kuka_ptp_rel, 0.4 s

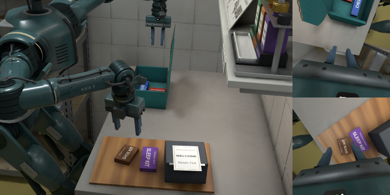R joints 108 73 -103 113 103 -82 -35, 411 -306 904, 6 20 -98, 96 -28 0, 61. L joints 120 70 -111 100 110 -90 -60, 430 350 946, 0 -18 -98, -100 -1 0, 30. Torso joints 291. Base. Camera 586 -1295 1555, -11 87 -48, 99 13 2

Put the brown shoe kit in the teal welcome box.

R: PTP_REL {A1 -2.03, A2 1.41, A3 -0.74, A4 -1.27, A5 -0.89, A6 0.99, A7 -4.83}
L: PTP_REL {A1 0.03, A2 -0.01, A3 0.01, A4 0.07, A5 -0.01, A6 -0.01, A7 0.08}
